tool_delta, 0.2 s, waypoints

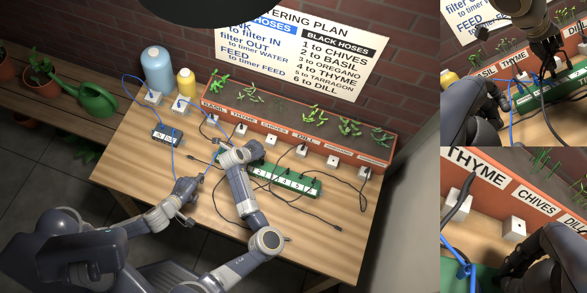R 98 1447 632, 7 100 2, 67 -6 74, 0, tips 15 37 125, 25 50 125, 6 48 125, -10 42 59, -21 41 53. L -95 1409 485, 39 88 28, -33 42 -84, 26, tips 16 -18 106, 16 -75 107, 6 -44 75, -10 -40 66, -21 -40 59. Base. Camera 2372, -1 91 42, 100 2 0

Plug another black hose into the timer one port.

R500501498499501500500t501508498i498495498m501497499r500500500l500499501 L501501500500500501501t500500500i500500500m500500500r500500500l499500500 B500500500
